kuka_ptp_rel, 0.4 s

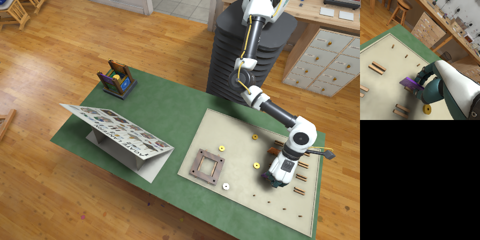R joints 17 45 75 9 -80 69, 428 -643 59, 0 0 -100, 21 -98 0, 15, tips 15 32 124, 24 62 125, 6 62 125, -10 40 66, -21 39 60. Torso joints 352. Base. Camera 219 -969 823, -31 35 -88, 80 60 -4

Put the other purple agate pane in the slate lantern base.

GRIP(5.3)
SET_thumb({thumb_x -0.1, thumb_y 5.0, thumb_z 0.0})
SET_index({index_x 0.0, index_y -5.0, index_z 0.0})
SET_middle({middle_x 0.0, middle_y -4.1, middle_z 0.0})
